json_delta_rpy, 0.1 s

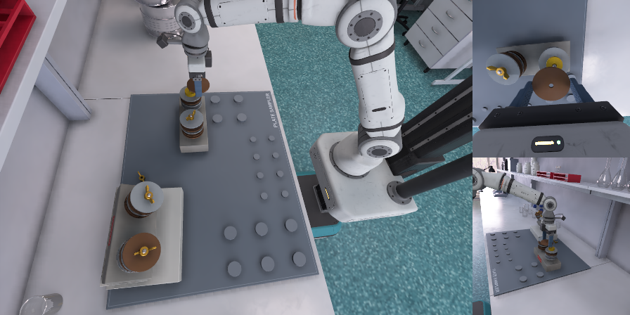R 620 -249 183, 0 -1 -100, -1 -100 1, 75. Base. Camera 618 296 710, -15 -44 -89, -99 13 10

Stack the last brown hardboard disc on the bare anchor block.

{"arm": {"position": {"x": 7.5, "y": -2.4, "z": -2.0}, "rotation": {"roll": 0.1, "pitch": 0.1, "yaw": 0.0}, "grip": 0.58}}
